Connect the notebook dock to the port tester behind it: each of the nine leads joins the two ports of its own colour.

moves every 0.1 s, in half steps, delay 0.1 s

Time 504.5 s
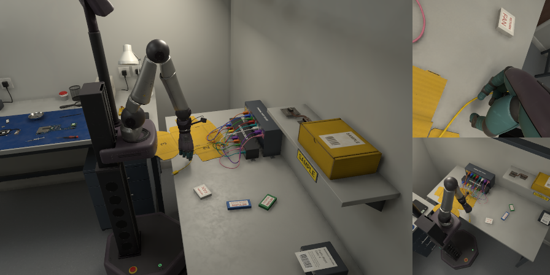C532 R471733577492596526517527405014t515527624i515568625m506543574r490540566l479539559e447593570

hold
R503492501
hold
hold
hold
R498498497499504498500
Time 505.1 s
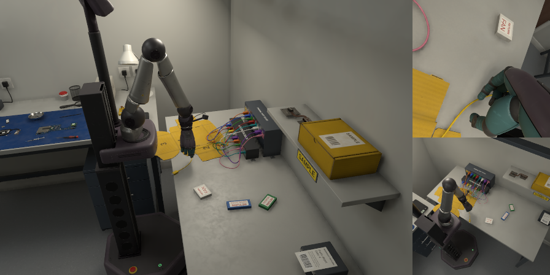C532 R473730577492596526517528405014t515527624i515568625m506543574r490540566l479539559e442592568

R497498495498510497500
R494498492495520493500
R492496488493530490500
R493496486491538487500
R491494484490544485500
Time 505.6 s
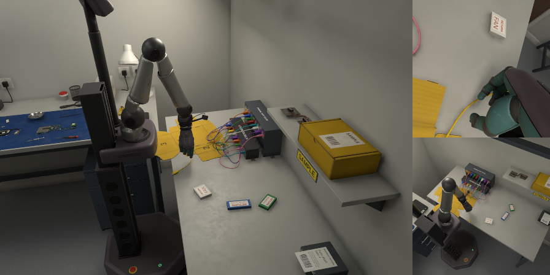C532 R473730576498597525508525403014t515527624i515568625m506543574r490540566l479539559e442591569

R493494483488546486500
R491494484487548487500
R491494484485548489500
R491494484485550489500
R491494484485550489500
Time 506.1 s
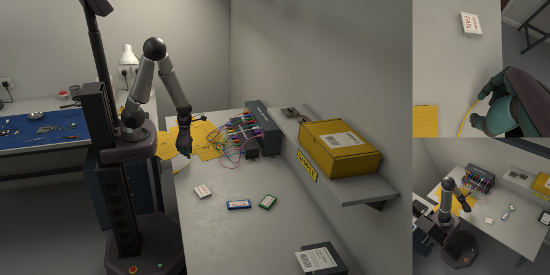C532 R472729572513598514479517404014t515527624i515568625m506543574r490540566l479539559e443592572

R493494483483550490500
R494494485482548491500
R495494486483550492500
R495496486481548494500
R495494486481550494500
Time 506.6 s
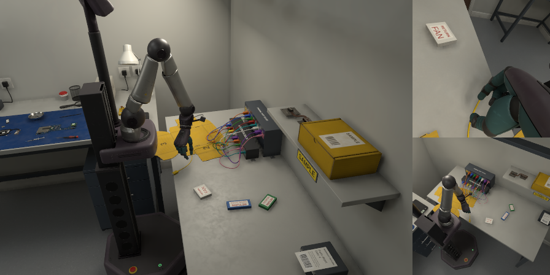C532 R471728569522598497449509415014t515527624i515568625m506543574r490540566l479539559e447594575

R494496485482548495500
R494496485482550495500
R493498486483550497500
R492500488485550496500e527518511
R492502491488548496500e526518509
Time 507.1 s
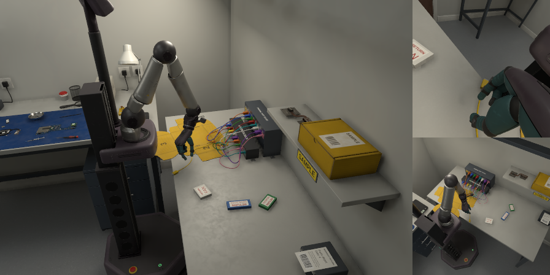C532 R470727566520595478423501436014t515527624i515568625m506543574r490540566l479539559e452597577

R489504491488548496500e525516507
R488506494489548495500
R487506492489550495500
R488508494489550495500
R487508492489550498500
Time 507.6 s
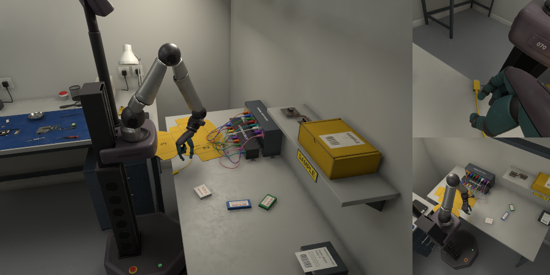C532 R468728564513593465407500464014t515527624i515568625m506543574r490540566l479539559e457600579

R487508492489550498500e526520482
R487506492489550498500e527520469
R488506494489550498500e528522456
R488506494488550501500e528522449
R490508492488550501500e528524445
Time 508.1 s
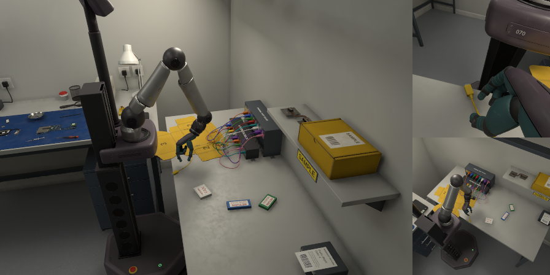C532 R466729562501589455400500498014t515527624i515568625m506543574r490540566l479539559e462604575

R489508491488550501500e525526441
R489508491488550501500e521524439
R489508491489550502500e519526436
R489508491491550504500e517526433
R490508490489548505500e514528432
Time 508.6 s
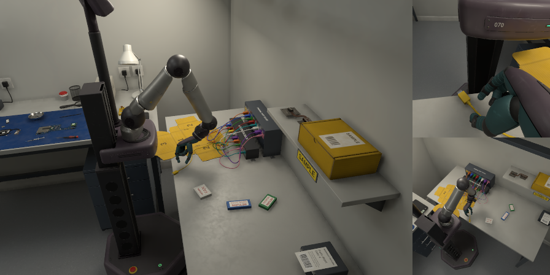C532 R463731561484585450405500531014t515527624i515568625m506543574r490540566l479539559e467608564

R490506490491546504500e510526437
R492506491491542504500e505524441
R493504493493534505500e502520450
R494502495495524503500e502516460
Re500510476
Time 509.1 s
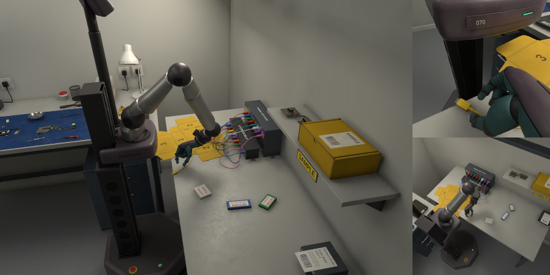C532 R461732559467581452418500557014t515527624i515568625m506543574r490540566l479539559e469613551

R497500499
R497500499500502500500
hold
hold
R491506494500506500500
R484512487499514498500e497508475
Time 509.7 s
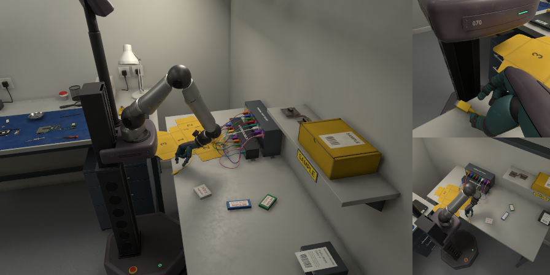C532 R461732559464581453420500561014t515527624i515568625m506543574r490540566l479539559e469614548

R474524476499524498500e492512457
R468532471498530497500e490518444
R472536473499526498500e494524446
R480536482499518498500e502528453
R489532491e506528462
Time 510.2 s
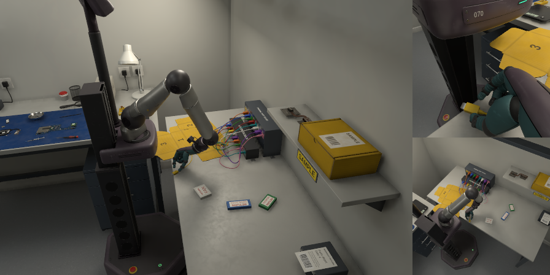C532 R456737555458581458431501572014t515527624i515568625m506543574r490540566l479539559e468617541

R495524496e505524472
R497514499e504516481
Re500508490
hold
hold
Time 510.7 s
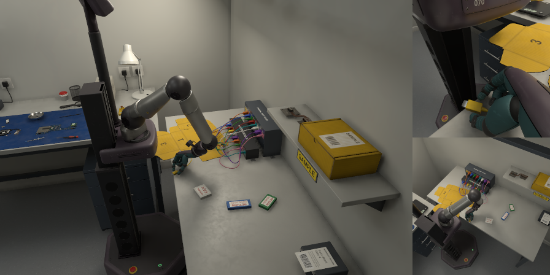C532 R455741554457581459432501574014t515526624i515567625m506543574r490540566l479539559e469621535

hold
Rt500504500i500496500
hold
Rt500504500i500495500
Rt500504500i500495500
Ri500494500
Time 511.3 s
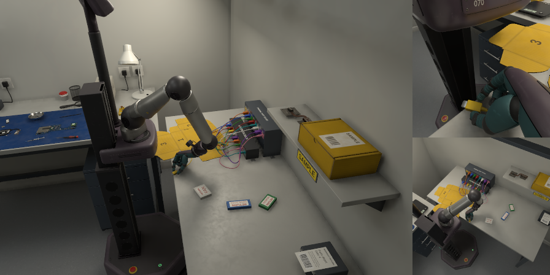C532 R455741554457581459432501574009t516530624i516564626m506543574r490540566l479539559e469621535

Rt499504500i500494500
Rt499504500i500493499
Rt500503499i500494498
Rt501509497i501489496m501500498r500500497l500500498
Rt501515495i502484494m501500497
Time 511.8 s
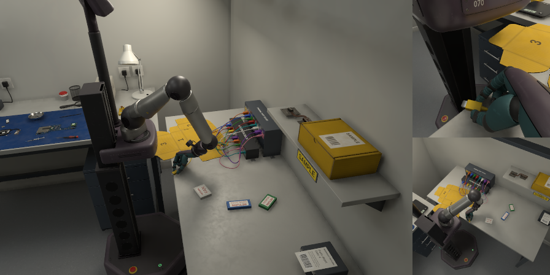C532 R455741555457581459432501574005t515532625i516561626m506543574r490540566l479539559e469621535

Rr500500497l501500497
R499498498t501516495i503484495m500500497r500500497
R499492498m500500497r500500497l501501498e492498488
R499484498m500500497r500500497l500500498e483494482
R497478499t501511496i501489496m500500497r500500497l500500498e478490479
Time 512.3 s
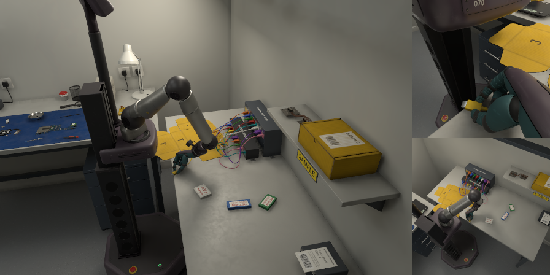C532 R455740554457581459432502574004t515533624i516560626m507543569r490540561l479540555e469621535

R497476499t500507498i500493498m500500497l500500498e479490480
R497478499t501507498m500500497r500501498l500501498e481492484
R497484499e487494487
Rm500501498l500501499
Rr499501499
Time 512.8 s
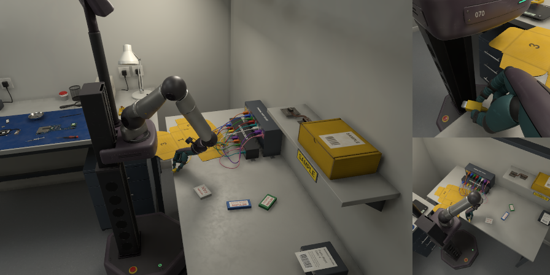C532 R455737554458581459432502574005t515533624i515560626m507544565r490541558l479541553e465620531

R500498500
hold
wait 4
R497500502
hold
hold
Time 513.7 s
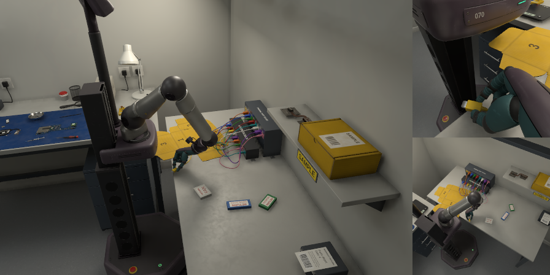C532 R455736554457581459432502574005t515533624i515560626m507545564r490541557l478541552e464620531

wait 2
R501496504500496500500
R501492512500490500500e502502499
R504484524500480500500e504504499
R507476534500468500500e509508499
R509468545500460500500e514508510
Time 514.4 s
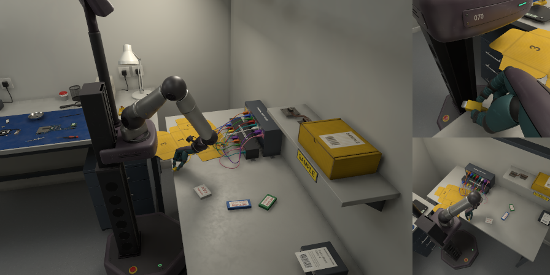C532 R456735556459581457429501571005t515533624i515560626m507545564r490541557l478541552e465620531

R510464549500452500500e522502529
R510462554500450500500
R510462554501448502500
R511462555501448502500
R510462554501448502500
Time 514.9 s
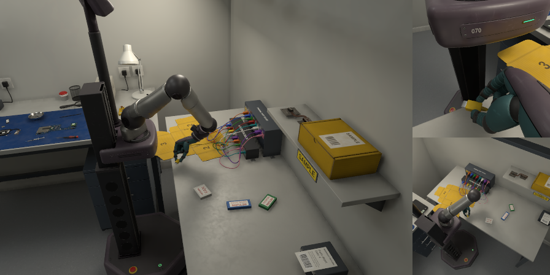C532 R458729565474581447411501546005t515533624i515560626m507545564r490541557l478541552e469620537

R510460554501448502500
R510460554500448500500
R511462555500448500500
R514464559500448500500
R515468565498450501500
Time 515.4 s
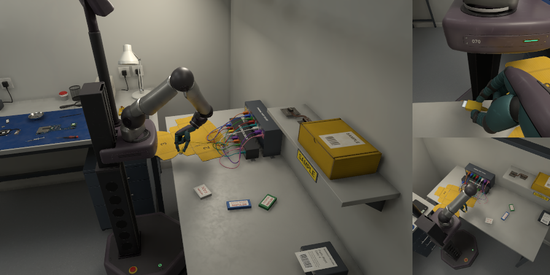C532 R462721575493581442401500512005t515533624i515560626m507545564r490541557l478541552e472617550

R517470571500448500500
R518472575500448500500
R519474577500448500500
R522474577500448500500
R522474577500448500500
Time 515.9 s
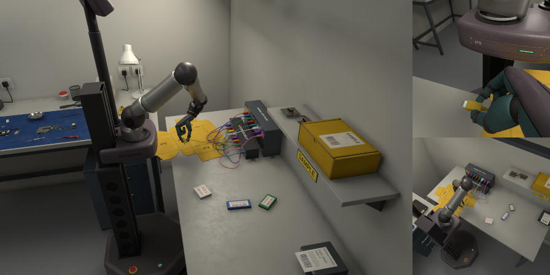C532 R466715589513581443403500477005t515533624i515560626m507545564r490541557l478541552e475617564

R522474577500448500500
R522474577500448500500
R520474576500448500500
R522474577500448500500t500507498m500500501r500501500
R523474576500448500500e486498568
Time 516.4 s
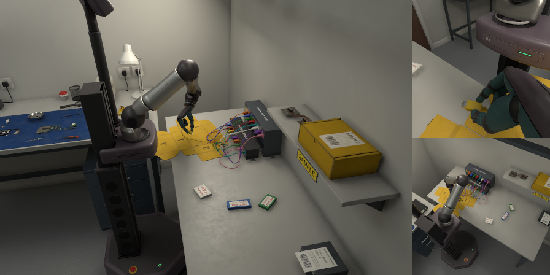C532 R471711605532581451416500445005t515533624i515560626m507545564r490541557l478541552e476618578

R528476576500448500500e472484572
R536478577502448499500e463478574
R544480579502446499500e459476572
R555482581502446499500e457478568
R564482582500446500500e455480565
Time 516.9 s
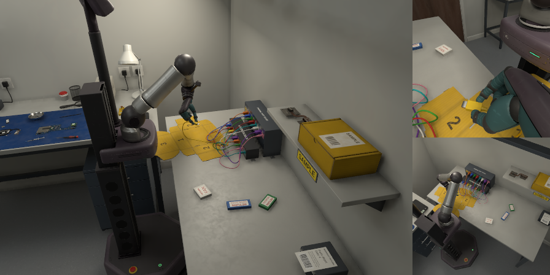C532 R478706621547581465441500420005t515533624i515560626m507545565r490542558l478541552e472616592

R568484582499448498500e465490555
R571484582499448498500t501508498i502491497
R573484581502448499500t501510497i502490496m500500499r500501499
R574486580500448500500t501511497i502488496m500500498l500500499
R584490576500452500500t501513496i502488496
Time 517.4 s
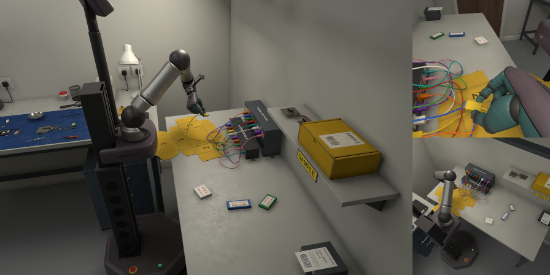C532 R492704638556581483472499404005t515533624i516560626m507545565r490542557l478541552e466614602

R594498569497458502500t501514496i502486496r500500499l500501499
R610506561495468503500t502515495i502486495
R624514553492476503500
R634518546491482504500
R638522541491484504500t502514496
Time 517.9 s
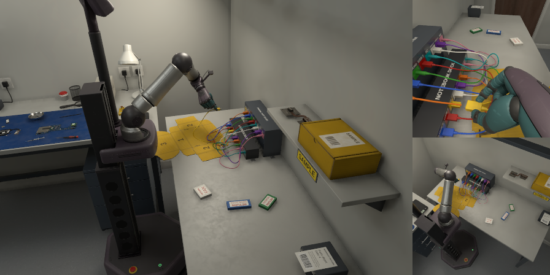C532 R511703653557582497499497400004t515533624i516560626m507545563r490543556l478542551e468620607

R631524536491486504500
R621526531492488503500
R601528523494492502500
R581528515
R554524509
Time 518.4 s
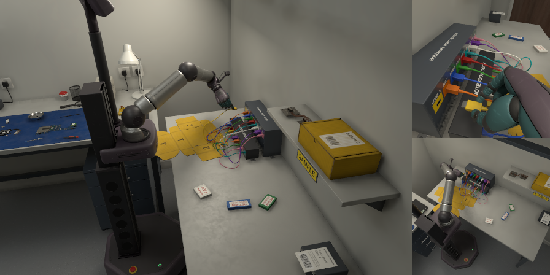C532 R536708661554584496508490401004t515533624i516560626m507545563r490543556l478542551e474634615

R537516504t502512496i501488496
Rt502508498i501492498
R509502499t502507498i501494498
Rm500500501r500500501l501499501
Ri501493498
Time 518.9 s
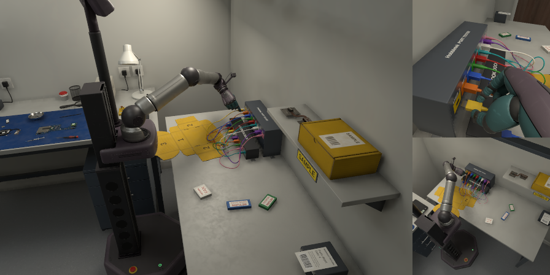C532 R544712662555584496509490401005t515533624i516560626m507545563r490543556l478542551e475641618

Rt501506498
hold
hold
hold
R497498495
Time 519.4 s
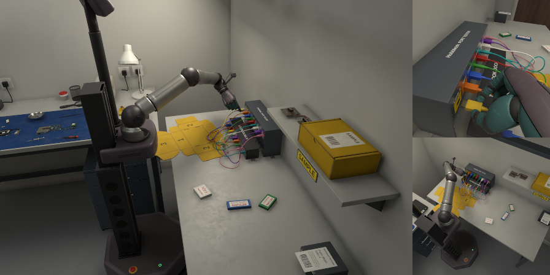C532 R544712663555584496509490401005t515533624i516560626m507545564r490543557l478541552e475641618

R498498494
hold
hold
hold
R501498497505500497500
R503500498510498493500
